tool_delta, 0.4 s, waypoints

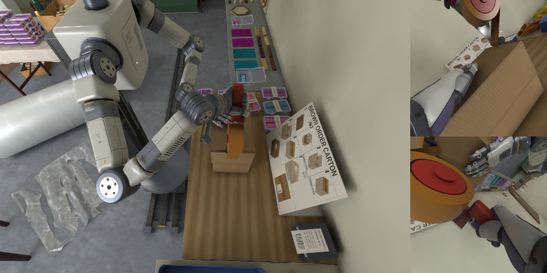R 140 490 455, 99 13 7, -13 54 83, 0, tips 50 69 100, 16 33 80, 5 30 78, -9 26 75, -18 27 78. L 28 755 574, 35 92 -17, -83 39 40, 24, tips 51 -104 76, 26 -141 100, 6 -145 110, -18 -144 99, -40 -123 85. Base. Camera 1719, -4 82 56, 100 5 0

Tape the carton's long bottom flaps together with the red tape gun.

R492520503500500502500t499517484i499501497m501500498r500500499l506497491 L465576460493499501501t504500499i500498497m500502502r500499499l500500499 B500500500
